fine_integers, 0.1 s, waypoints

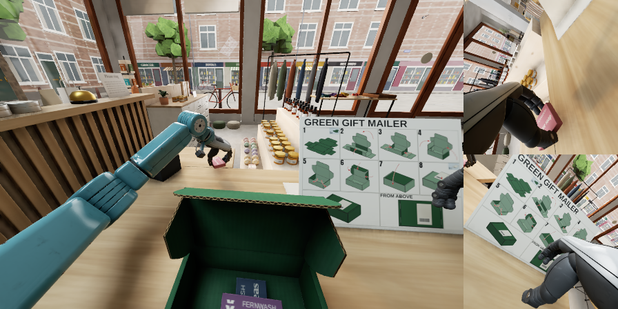R 552 -300 969, 0 0 -100, 100 1 0, 67, tips 15 5 124, 21 88 125, 4 87 125. L 775 240 876, 27 26 -93, -69 72 0, 45, tips 16 -12 124, 21 -72 126, 4 -72 126. Base. Head 17 26. Camera 255 27 1184, 86 26 -44, 29 -96 0
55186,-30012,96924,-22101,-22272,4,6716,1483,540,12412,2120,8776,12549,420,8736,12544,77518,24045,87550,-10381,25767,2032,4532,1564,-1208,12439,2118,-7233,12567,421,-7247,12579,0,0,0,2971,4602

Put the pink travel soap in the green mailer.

55272,-29988,96948,-22097,-22266,31,6792,1479,554,12414,2124,8770,12552,423,8754,12546,69046,23828,90243,-5281,27121,1008,3035,1616,-2376,12326,2093,-6485,12442,429,-6828,12449,-48,-18,0,2983,4576
